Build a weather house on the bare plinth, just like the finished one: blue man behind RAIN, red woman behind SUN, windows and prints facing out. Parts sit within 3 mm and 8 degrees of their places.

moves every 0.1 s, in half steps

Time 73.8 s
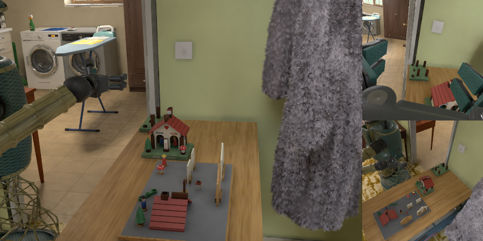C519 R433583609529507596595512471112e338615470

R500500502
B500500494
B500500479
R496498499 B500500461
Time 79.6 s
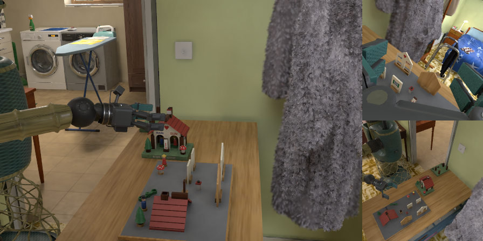C519 R481601538591524534536494407112e319591466

R511570473477502529500e517474508
R505568475477498529500e517476508
R498564482479496529500
R492562487481492528500
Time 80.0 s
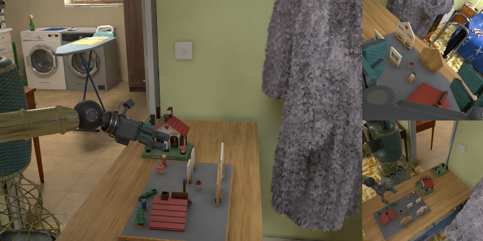C519 R481616533583547530540487409112e323587467

R487556491483488528500
R483550496487486528500e515476508
R480546500489484525500e513474509
R478538503490484521500e513478509
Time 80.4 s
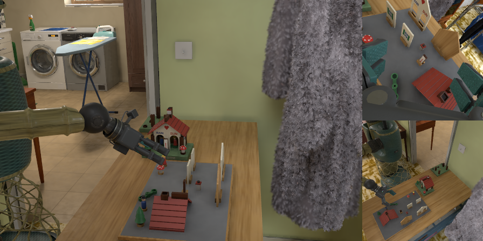C519 R477627532568565533553488416112e325582468

R478532505492482519500e511482507
R477528507494482519500e513480509
R479524508496482517500e511484507
R479516508498482514500e511486507
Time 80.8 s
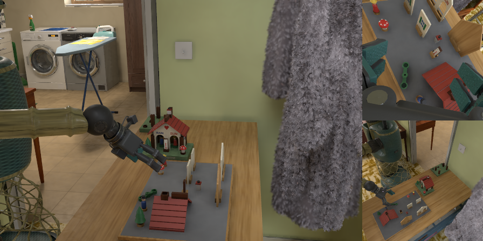C519 R472633533555574539565492424112e327579470

R481512510499482512500e509488505
R483510510501484510500e509488505
R485508508501486508500e509490505
R487504508501488508500e504492504
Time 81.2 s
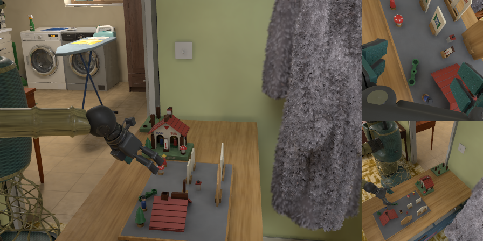C519 R469635535544577546574498432112e329576471

R489502507501492506500e504492504
R491502507500494504500e502494502
R494500505500494502500e502496502
hold
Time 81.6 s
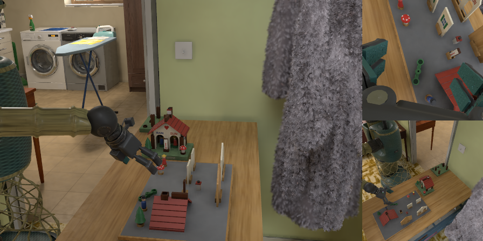C519 R467635536540578548577500436112e330575471

hold
hold
R498498502
hold
hold
R498498502
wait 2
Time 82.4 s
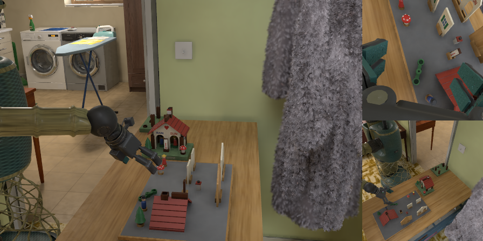C519 R467635536540578548577500436112e330575471

R500502502500500500460
R506516503500500500460
R513530505500500500460
R517542506500500500460
